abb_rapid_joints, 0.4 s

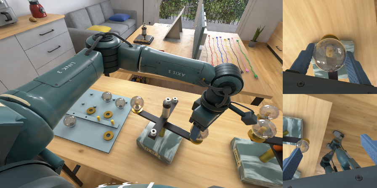R joints 158 85 -131 109 -76 115 -103, 330 -441 371, -1 -1 -100, -78 -62 1, 110. L joints 90 13 -95 95 -91 85 -32, 420 -11 182, 0 0 -100, -92 39 0, 57. Torso joints 444. Base. Head 28 42. Camera 103 39 579, 66 35 -67, 47 -88 0
T_ROB_R: MoveAbsJ [158.1,85.1,-130.8,109.1,-75.9,114.7,-103.4], vmax, fine, tool0;
T_ROB_R: g_MoveTo 110.0;
T_ROB_L: MoveAbsJ [89.7,13.4,-94.8,94.8,-90.7,85.2,-31.7], vmax, fine, tool0;
T_ROB_L: g_MoveTo 56.9;
Set_torso [444.2];
Set_base [0.0,0.0,0.0];
Set_head [27.9,42.1];

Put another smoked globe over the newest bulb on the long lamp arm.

T_ROB_L: MoveAbsJ [89.4,13.4,-94.5,94.6,-90.6,85.4,-82.0], vmax, fine, tool0;
T_ROB_L: g_MoveTo 51.0;
Set_base [0.2,0.1,0.0];
